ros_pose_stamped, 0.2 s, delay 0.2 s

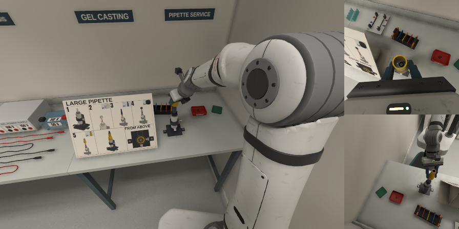R 586 208 231, 45 37 -82, 64 -77 0, 39. Camera 6 159 670, 74 8 -67, 11 -99 0
pose: {position: {x: 0.5863, y: 0.2080, z: 0.2314}, orientation: {x: -0.897, y: -0.323, z: -0.285, w: 0.102}}
gripper: {position: 0.0386}

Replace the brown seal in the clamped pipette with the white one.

pose: {position: {x: 0.5872, y: 0.2076, z: 0.1887}, orientation: {x: -0.897, y: -0.323, z: -0.286, w: 0.101}}
gripper: {position: 0.0003}
